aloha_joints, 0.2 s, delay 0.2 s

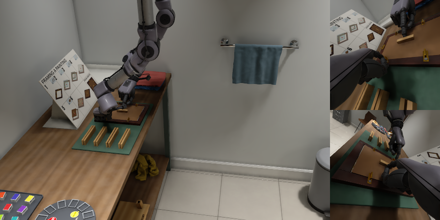R joints -16 -4 63 63 -43 -110, 190 -85 16, 7 15 -99, 47 87 16, 0, tips 33 78 94, 27 112 121, 5 40 64, -11 37 59, -27 37 54. L joints -8 -3 61 54 -43 -100, 273 116 24, 7 -8 -99, -49 86 -11, 0, tips 33 -78 95, 26 -108 122, 5 -40 64, -11 -38 59, -27 -36 55. Torso joints 781. Base. Camera -138 1622 996, 6 -86 -51, -100 -5 -4
[-0.135, -0.055, 1.056, 0.945, -0.748, -1.740, 0.00, 0.033, -0.078, 0.095, 0.026, -0.108, 0.122, 0.005, -0.040, 0.064, -0.011, -0.038, 0.059, -0.027, -0.036, 0.055, -0.286, -0.068, 1.105, 1.091, -0.743, -1.913, 0.00, 0.033, 0.078, 0.094, 0.027, 0.112, 0.121, 0.005, 0.040, 0.064, -0.011, 0.037, 0.059, -0.027, 0.037, 0.054, 0.781, 0.000, 0.000, 0.000]

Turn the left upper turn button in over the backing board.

[-0.045, -0.039, 0.950, 0.900, -0.947, -1.917, 0.00, 0.033, -0.078, 0.095, 0.027, -0.112, 0.120, 0.005, -0.040, 0.065, -0.011, -0.038, 0.059, -0.027, -0.036, 0.055, -0.282, -0.085, 1.084, 1.004, -0.698, -1.870, 0.00, 0.033, 0.078, 0.095, 0.024, 0.084, 0.127, 0.005, 0.041, 0.064, -0.011, 0.038, 0.059, -0.027, 0.037, 0.054, 0.780, 0.000, 0.000, 0.000]
